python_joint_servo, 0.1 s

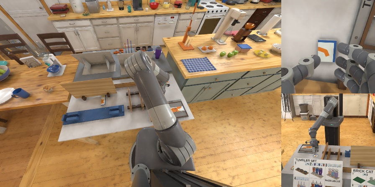R joints -37 55 -46 112 49 49 101, 553 -3 70, 0 0 -100, -95 -32 0, 29, tips 0 -28 176, 30 25 178, 0 25 178, -30 25 178. Torso joints 782. Base. Camera 11 159 899, 56 2 -83, 3 -100 0
arm.servo_j([-0.649, 0.957, -0.801, 1.963, 0.859, 0.849, 1.757])
arm.gripper.move(0.029)
arm.move_thumb(0.000, -0.028, 0.176)
arm.move_index(0.030, 0.025, 0.178)
arm.move_middle(0.000, 0.025, 0.178)
arm.move_ring(-0.030, 0.025, 0.178)
torso.move(0.782)
base.move(0.000, 0.000, 0.000)

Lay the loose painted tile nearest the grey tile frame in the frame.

arm.servo_j([-0.642, 0.970, -0.789, 1.958, 0.875, 0.839, 1.752])
arm.gripper.move(0.033)
arm.move_thumb(0.000, -0.030, 0.176)
arm.move_index(0.030, 0.027, 0.178)
arm.move_middle(0.000, 0.027, 0.178)
arm.move_ring(-0.030, 0.027, 0.178)
